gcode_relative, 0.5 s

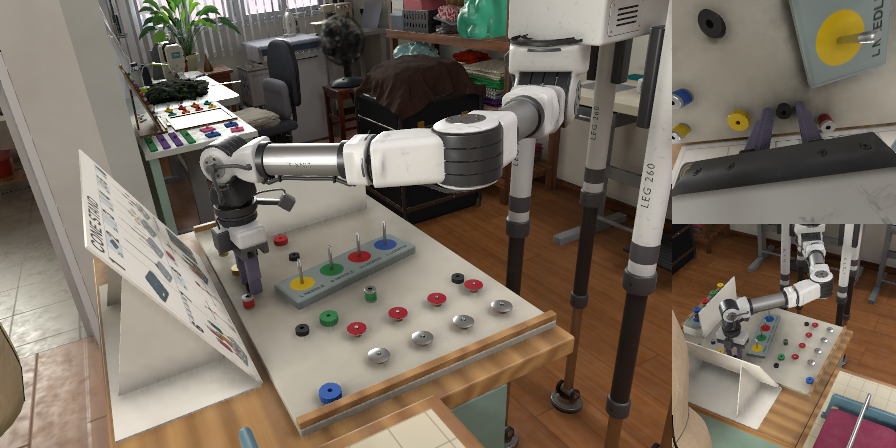R 819 -110 26, 0 0 -100, -2 100 0, 32. Base. Camera 1040 666 501, -41 -80 -44, -86 50 -10

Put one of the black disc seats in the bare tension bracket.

G91 G1 X0.0 Y0.0 Z0.0 A0.0 B0.0 C0.0 S0.3
